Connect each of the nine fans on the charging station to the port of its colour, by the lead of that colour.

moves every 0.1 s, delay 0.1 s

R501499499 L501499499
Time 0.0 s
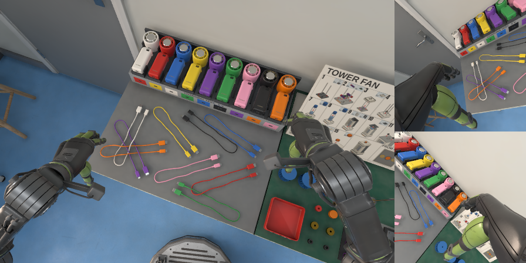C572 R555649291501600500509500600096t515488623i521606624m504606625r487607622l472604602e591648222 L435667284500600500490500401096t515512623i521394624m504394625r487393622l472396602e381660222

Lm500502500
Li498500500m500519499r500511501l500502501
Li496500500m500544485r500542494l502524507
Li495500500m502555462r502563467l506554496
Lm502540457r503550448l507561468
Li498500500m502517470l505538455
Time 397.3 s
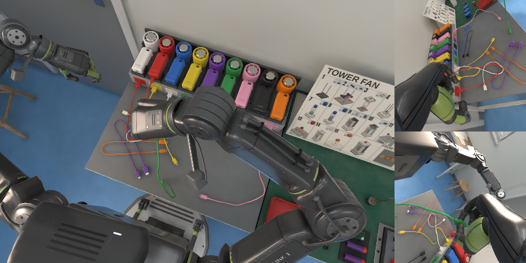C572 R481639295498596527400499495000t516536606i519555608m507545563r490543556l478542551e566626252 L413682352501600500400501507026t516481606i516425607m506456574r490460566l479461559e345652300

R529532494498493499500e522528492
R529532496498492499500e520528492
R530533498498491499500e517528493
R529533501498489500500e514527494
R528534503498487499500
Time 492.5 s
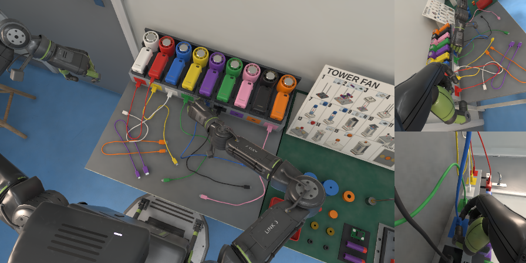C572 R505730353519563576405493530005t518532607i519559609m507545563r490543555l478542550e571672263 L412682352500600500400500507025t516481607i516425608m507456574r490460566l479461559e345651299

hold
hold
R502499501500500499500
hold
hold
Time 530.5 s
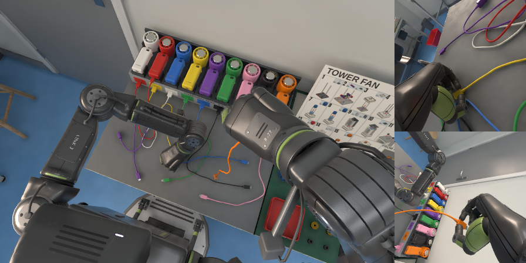C572 R524602288528585545415499553002t518535607i518558608m507545563r490543556l478542551e570615225 L481739300514599493592490539002t518467606i519442606m506457572r490460565l479461558e430666326

L499498500m500500497r500500497l501500497e501496500
L499490500t500492496m500500497r500500497e500492500
L499482499t501491496i502509496m500500497r500500497l501499498e499488500
L499479499t500491496i502510495m500500497r500500497l500500498
L499484499
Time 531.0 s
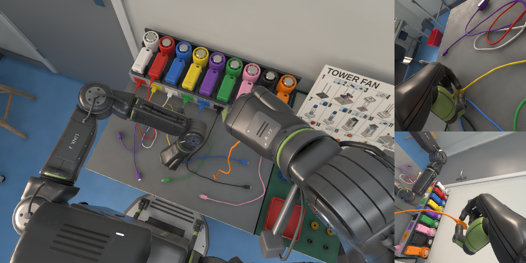C572 R524602289528585545415499553002t518535607i518558608m507545563r490543556l478542551e569615225 L481734300514599494592490539002t518466606i519443608m506457568r490460560l479460554e430662326

L499491500m500500497r500499497l500500498
hold
hold
Lm500499498r499499499l500499499
hold
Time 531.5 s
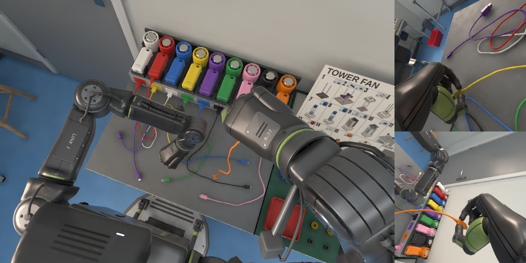C572 R524602289528585545415499553002t518535607i518558608m507545563r490543556l478542551e569615225 L481731300514599493592489539002t518466607i519443608m506456564r491460557l479460552e430661326

L498500499
L492503500500502502500m500499500r500498499l500499499
L484506502500504505500
L478509502500505506500
L476511502501505506500
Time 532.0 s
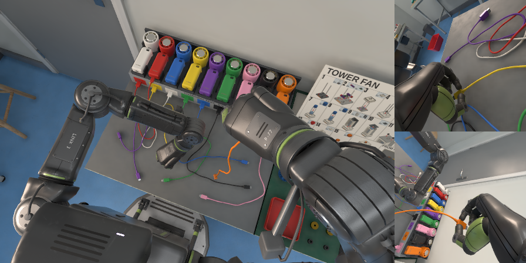C572 R524602289528585545415499553002t518535607i518558608m507545563r490543556l478542551e569615225 L475734301508599493594495534002t518466607i519443608m506455563r490457556l478459551e428662327

Rt500511495i503488493 L482512502501504505500
L492512501t500492496i501508496e501504500
L497509500500501501500t500497498i500504498
L499503499t500501500i500499500
Rt504512494i494491494 Lt500503500i500497500
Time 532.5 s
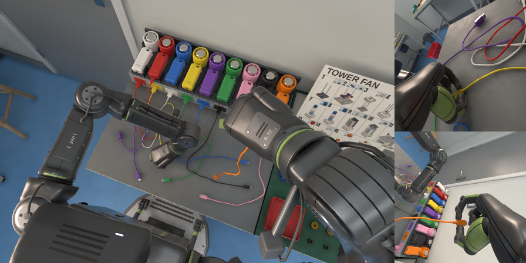C572 R524602289528585545415499553000t515535607i527556607m507545563r490543556l478542551e570615224 L470738302503600493595499530003t518466606i518442608m506455563r490457556l478459551e428664327

Lt500506501i500495500
Lt500507501i499492500m500501504r500500503l500501503
Lt500503500i499491500m500502507r500501504
Rt504511494i497489492 Li499493500m500502508r500502507l501502506
Li499495500m500500506l501501503
